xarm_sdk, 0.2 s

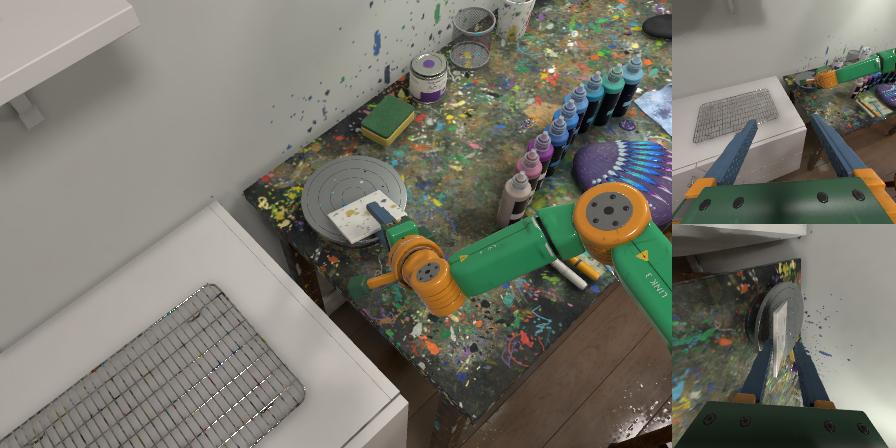R 405 -531 109, 36 -76 -54, 24 -49 84, 31. L 353 -65 329, 40 -78 -48, -88 -47 3, 80. Camera 368 -42 868, 11 -53 -84, -99 -7 -9
right.set_servo_cartesian([405.1, -530.7, 108.9, 122.8, 0.5, 25.5])
right.set_gripper_position(326)
left.set_servo_cartesian([353.4, -65.3, 328.9, 176.4, -61.5, -59.0])
left.set_gripper_position(850)

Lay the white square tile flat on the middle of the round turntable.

right.set_servo_cartesian([404.2, -528.5, 101.0, 122.9, 0.4, 25.5])
right.set_gripper_position(410)
left.set_servo_cartesian([353.2, -65.5, 328.9, 176.4, -61.6, -59.0])
